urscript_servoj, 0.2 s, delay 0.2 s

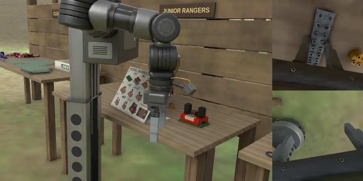R joints 115 79 -125 97 -80 4 108, 397 -594 253, 0 0 -100, 0 -100 0, 110. L joints 62 80 -122 105 -32 -18 -19, 248 539 15, 0 0 -100, 81 -59 0, 31. Torso joints 805. Base. Camera 516 -1319 541, -25 94 -23, 97 26 3
servoj([2.0141, 1.3733, -2.1749, 1.6965, -1.3948, 0.0641, 1.8776]) # right
rq_move(0) # right
servoj([1.0872, 1.3926, -2.1285, 1.8410, -0.5631, -0.3149, -0.3302]) # left
rq_move(183) # left
set_torso([0.805])
set_base([0.000, 0.000, 0.0000])

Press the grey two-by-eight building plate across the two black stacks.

servoj([2.0114, 1.3695, -2.1760, 1.6915, -1.3921, 0.0662, 1.8762]) # right
servoj([1.2114, 1.3701, -2.0483, 2.0029, -0.8081, -0.3823, -0.3959]) # left
rq_move(254) # left
set_base([0.000, 0.000, -0.0004])
